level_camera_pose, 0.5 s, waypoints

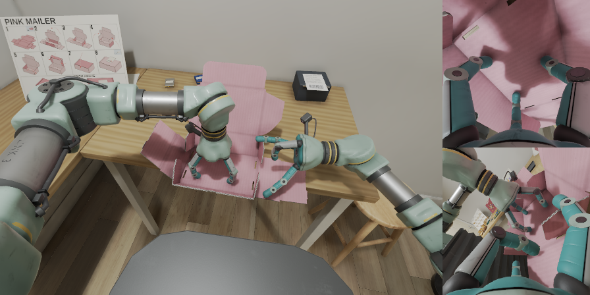R 105 436 374, -99 8 9, 9 99 13, 125, tips 0 28 102, 66 34 146, -95 55 129. L -18 521 377, 0 100 0, 18 0 98, 90, tips 0 53 147, 45 -26 146, -46 -26 147. Base. Head 8 48. Camera 1339, 0 75 67, 100 0 0
R526609343401508509509599513125t500500500i500500500m500500500 L496630344500600500518500598090t500500500i500500500m500500500 B500500500 E500500

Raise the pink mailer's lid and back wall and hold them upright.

R521613336403504526509598518125i493513500m497502497 L495631344500600500518500598090t500499500i499500501m497499500
